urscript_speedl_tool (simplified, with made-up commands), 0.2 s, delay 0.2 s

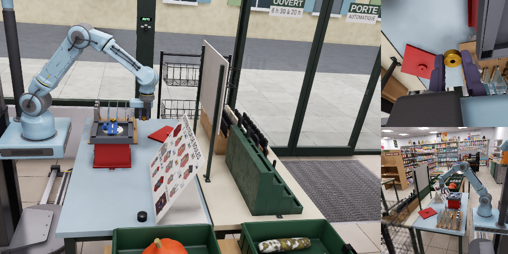R -149 625 1428, 1 100 0, -99 1 -17, 22. Base. Camera 1625, 4 42 91, 100 -9 0

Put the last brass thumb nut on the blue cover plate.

speedl(in_tool([0.120, 0.184, -0.038, 0.00, 0.00, 0.00]), a=5)
rq_move(255)
set_base([0.000, 0.000, 0.00])
